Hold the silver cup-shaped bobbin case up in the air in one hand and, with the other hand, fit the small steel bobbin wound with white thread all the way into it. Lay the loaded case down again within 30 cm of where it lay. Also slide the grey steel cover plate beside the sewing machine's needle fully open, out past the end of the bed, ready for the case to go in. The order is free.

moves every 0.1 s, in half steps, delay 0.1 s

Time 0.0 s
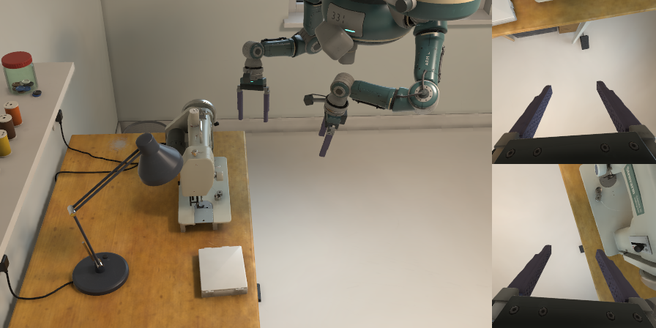C537 R504791699500595470407511534080e555735740 L556779644484597518508483598080e617719615

hold
R497498497499500502500
R483492488497496507500
R462478472492488518500
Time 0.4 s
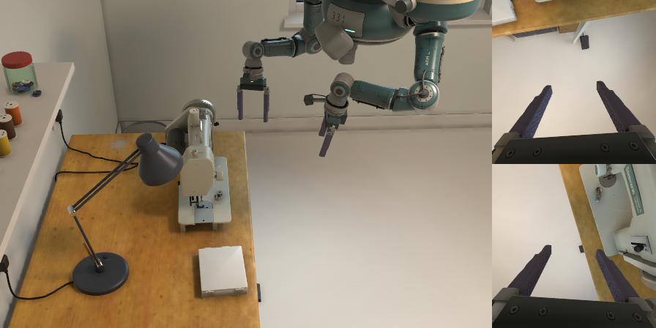C537 R504791699500595470407511534080e555735740 L556779644484597518508483598080e617719615

R438460453488480532500
R418440433484474545500e467500496
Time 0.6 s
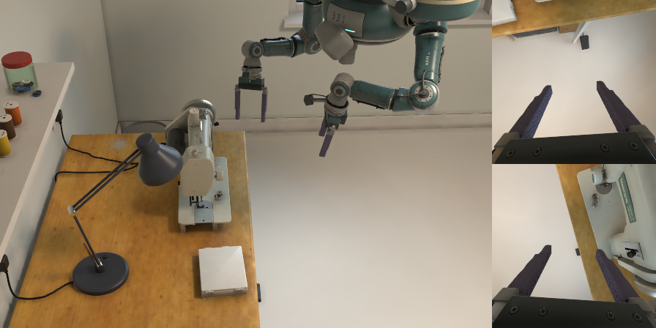C537 R500788696495594467405506530080e553735740 L556779644484597518508483598080e617719615

R401412412481466557500e456500496
R394382398478460569500e449498492
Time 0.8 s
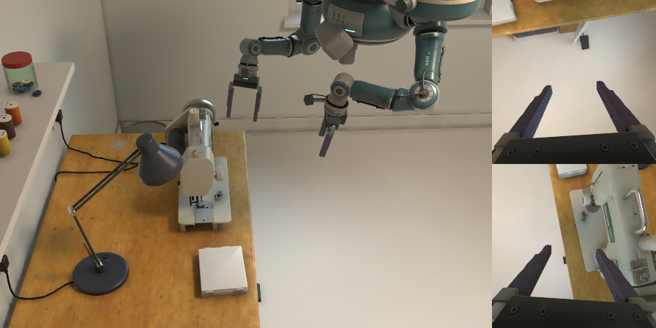C537 R491782689483590461403491521080e550735739 L556779644484597518508483598080e617719615

R396348384474456583500e443494490
R407310375471454594500e437490489
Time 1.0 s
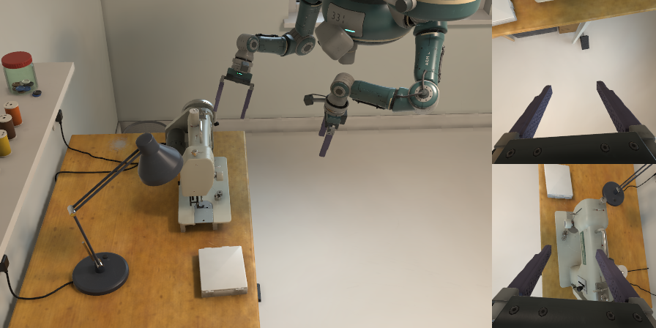C537 R480770678469581450405469508080e544735738 L556779644484597518508483598080e617719615

R432276373472452603500e431484487
R466246380473452615500e426478489
